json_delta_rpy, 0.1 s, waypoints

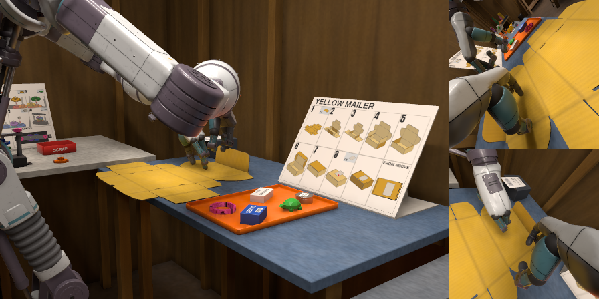R 545 -178 87, -17 -6 -98, 85 49 -18, 29, tips 24 24 133, 25 93 135, 8 54 93. L 561 -19 22, 25 -2 -97, 0 100 -2, 42, tips 18 -16 152, 21 -102 154, 9 -54 93. Base. Camera -243 -1340 362, 56 81 -19, 82 -57 0

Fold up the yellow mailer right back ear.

{"right": {"position": {"x": -11.4, "y": -16.4, "z": 5.0}, "rotation": {"roll": 3.4, "pitch": -2.4, "yaw": 12.4}, "thumb": {"thumb_x": 0.0, "thumb_y": 0.0, "thumb_z": -0.1}, "index": {"index_x": 0.1, "index_y": -0.3, "index_z": -0.1}, "middle": {"middle_x": 0.0, "middle_y": 0.2, "middle_z": -0.6}}, "left": {"position": {"x": 3.0, "y": 3.8, "z": -12.2}, "rotation": {"roll": 1.3, "pitch": 0.3, "yaw": 1.2}, "grip": 0.46, "thumb": {"thumb_x": -1.2, "thumb_y": 7.1, "thumb_z": 0.2}, "index": {"index_x": 0.1, "index_y": -6.2, "index_z": -0.1}, "middle": {"middle_x": 0.0, "middle_y": 0.2, "middle_z": 0.1}}}
